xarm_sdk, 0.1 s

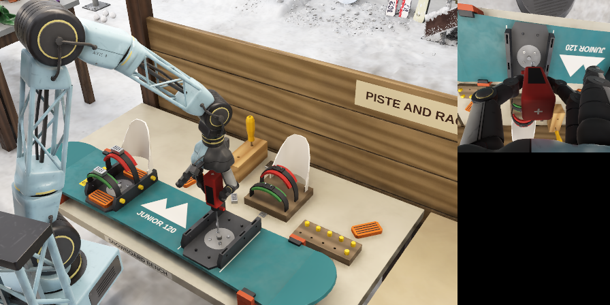R 455 -271 233, 0 6 -100, 25 97 6, 34, tips 0 -28 174, 30 106 172, 0 29 178, -30 95 176. Base. Camera -652 -810 1239, 75 33 -58, 36 -93 -6
arm.set_servo_cartesian([455.3, -271.3, 233.3, 176.8, -0.8, 165.3])
arm.set_gripper_position(192)
arm.move_thumb(0.0, -28.2, 174.4)
arm.move_index(30.3, 106.1, 171.5)
arm.move_middle(0.0, 29.4, 178.0)
arm.move_ring(-30.3, 95.0, 176.4)
base.move(0.0, 0.0, 0.0)

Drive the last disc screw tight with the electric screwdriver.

arm.set_servo_cartesian([430.9, -284.6, 240.2, 176.6, -1.3, 164.3])
arm.set_gripper_position(109)
arm.move_thumb(0.0, 7.3, 158.4)
arm.move_index(30.3, 108.2, 170.5)
arm.move_middle(0.0, -25.7, 145.5)
arm.move_ring(-30.3, 94.7, 176.5)
